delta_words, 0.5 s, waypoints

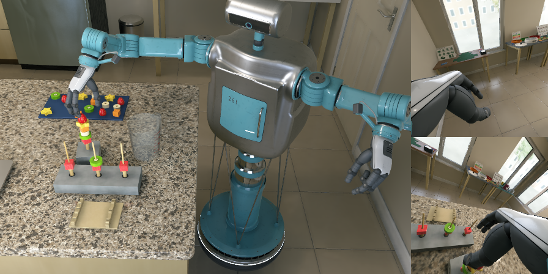R -362 744 1081, 12 99 -10, -61 0 -79, 66, tips 15 6 124, 21 87 126, 4 87 125. L 398 700 712, -50 87 -6, -12 0 99, 14, tips 15 -27 124, 15 -67 125, 7 -44 74. Base. Camera 991, 2 62 79, 100 -4 0

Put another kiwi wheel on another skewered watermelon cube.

R left 59 down 37 away 187 cw 13 open 1t500500500i500500500m500500500 L right 0 tipaway 0 open 1t500500500i500501500m500500500 B500500500
